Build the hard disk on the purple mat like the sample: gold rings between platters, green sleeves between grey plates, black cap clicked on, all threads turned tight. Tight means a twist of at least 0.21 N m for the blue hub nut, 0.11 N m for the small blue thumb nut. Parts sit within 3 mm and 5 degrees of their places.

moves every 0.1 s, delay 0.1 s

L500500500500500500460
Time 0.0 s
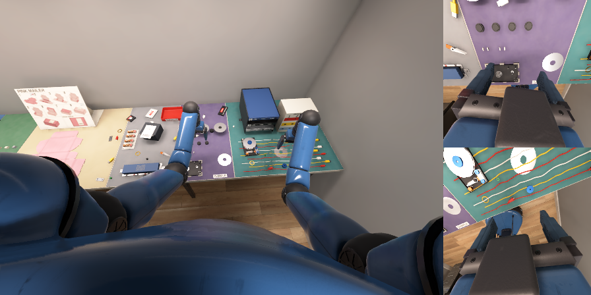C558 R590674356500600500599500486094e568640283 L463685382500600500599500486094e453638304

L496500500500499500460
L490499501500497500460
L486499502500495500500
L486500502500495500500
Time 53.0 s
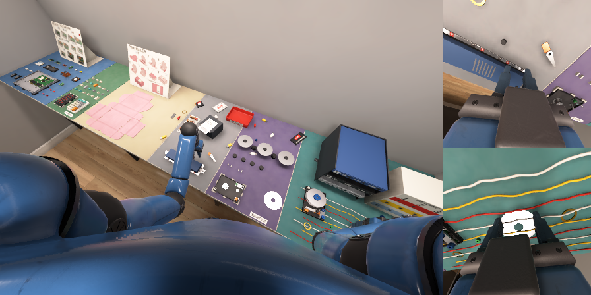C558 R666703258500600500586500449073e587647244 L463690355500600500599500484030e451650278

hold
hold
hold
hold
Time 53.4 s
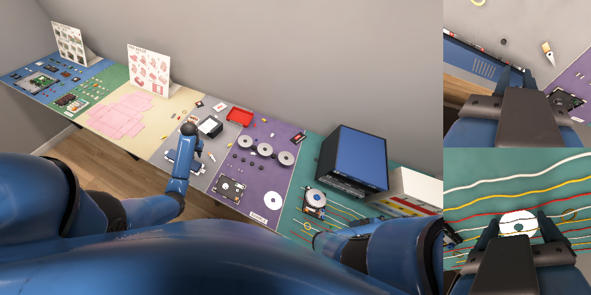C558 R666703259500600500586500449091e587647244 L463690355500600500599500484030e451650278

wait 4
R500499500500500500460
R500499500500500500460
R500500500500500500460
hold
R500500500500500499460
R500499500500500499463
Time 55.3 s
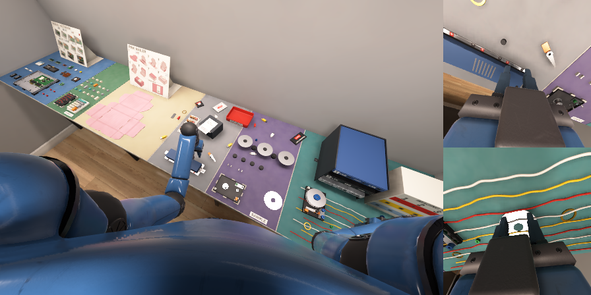C558 R666703258500600500586500449055e587647244 L463690355500600500599500484030e451650278

R500499500500500500531
hold
hold
hold
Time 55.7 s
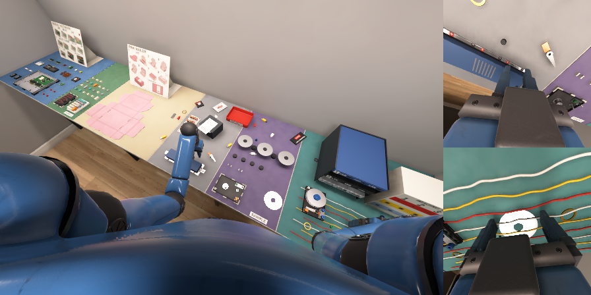C558 R666702258500600500586500449093e587647244 L463690355500600500599500484030e451650278

hold
R499504500500500501500
R499507500
R499508500
R498507500500501500500
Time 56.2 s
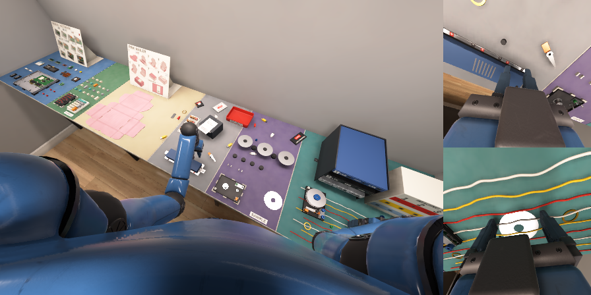C558 R666704259500600500586500449093e587647244 L463690355500600500599500484030e451650278

R499504500
R499502500
R498502497
R496502494
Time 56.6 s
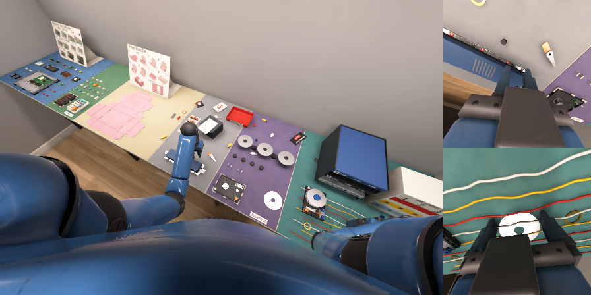C558 R665706259500600500586500449093e587647244 L463690355500600500599500484030e451650278

R495502493
R495502493
hold
R498502497
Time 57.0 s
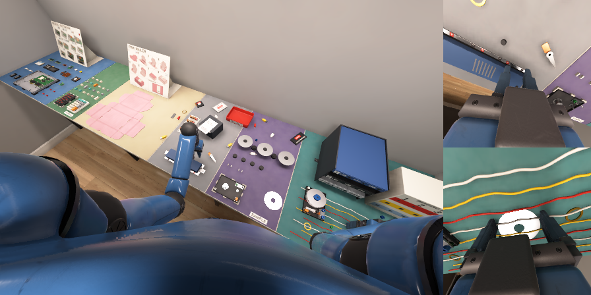C558 R664706257500600500586500449093e585648243 L463690355500600500599500484030e451650278

hold
hold
hold
hold
hold
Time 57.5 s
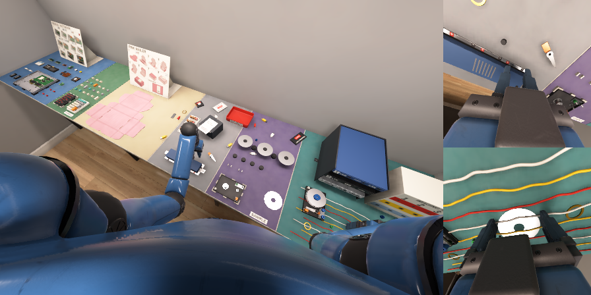C558 R664706256500600500586500449093e585648243 L463690355500600500599500484030e451650278

R501501502
R502499505
R503494505
R502490503
R501492501
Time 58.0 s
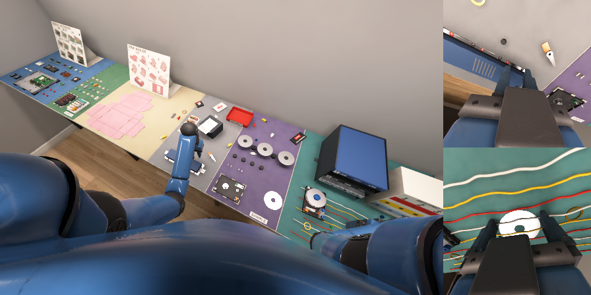C558 R664705257500600500586500449093e586648244 L463690355500600500599500484030e451650278

R500496500
hold
hold
hold
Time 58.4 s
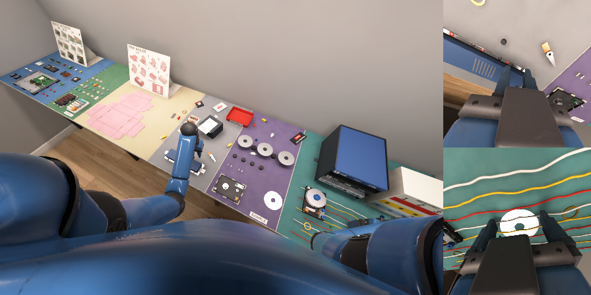C558 R665703258500600500586500449093e586647244 L463690355500600500599500484030e451650278

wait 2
R500503500
R500506500
R500507500
R500507500
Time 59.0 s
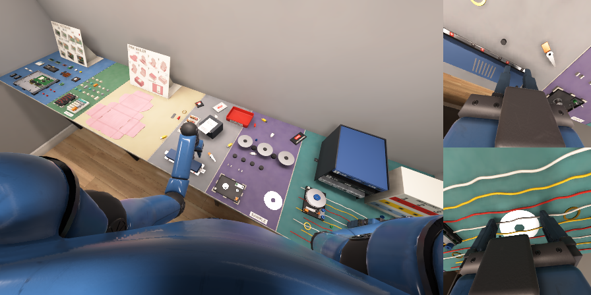C558 R665704258500600500586500449093e586647244 L463690355500600500599500484030e451650278

R500504500500499500500
hold
R498501497500500500500
R497501494
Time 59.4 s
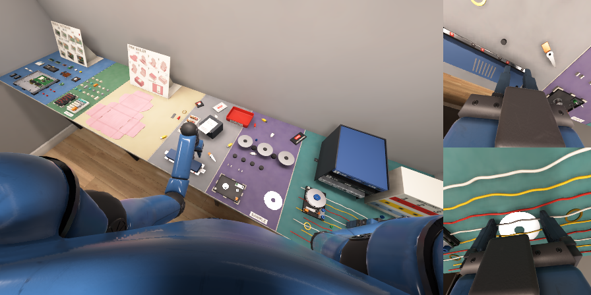C558 R665706258500600500586500449093e586647244 L463690355500600500599500484030e451650278

R496501493
R496501494
hold
hold
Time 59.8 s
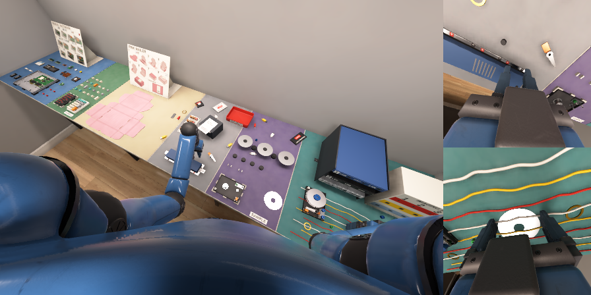C558 R664706255500600500586500449093e585648243 L463690355500600500599500484030e451650278

hold
hold
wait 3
R502500502
R503499504
